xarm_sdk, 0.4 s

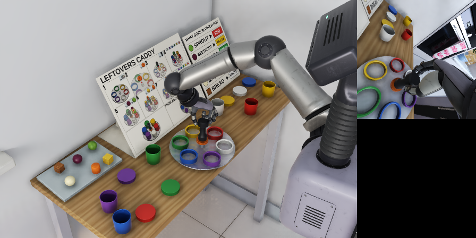R 495 -247 117, 0 0 -100, -64 -77 0, 34, tips 14 17 105, 21 62 105, 5 64 106, -9 36 47. Base. Camera -5 694 950, 42 -67 -61, -85 -53 0
arm.set_servo_cartesian([494.5, -246.8, 117.2, 179.9, 0.3, -40.0])
arm.set_gripper_position(358)
arm.move_thumb(13.7, 16.7, 104.6)
arm.move_index(20.7, 62.5, 105.5)
arm.move_middle(4.9, 64.0, 105.9)
arm.move_ring(-8.5, 35.8, 47.0)
base.move(0.0, 0.0, 0.0)

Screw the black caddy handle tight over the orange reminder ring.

arm.set_servo_cartesian([495.5, -245.9, 117.0, 180.0, 0.4, 1.2])
arm.set_gripper_position(555)
arm.move_thumb(12.5, 7.6, 104.5)
arm.move_index(20.0, 70.3, 105.5)
arm.move_middle(4.9, 72.4, 105.4)
arm.move_ring(-8.5, 34.7, 51.2)
base.move(0.0, -0.1, 0.0)
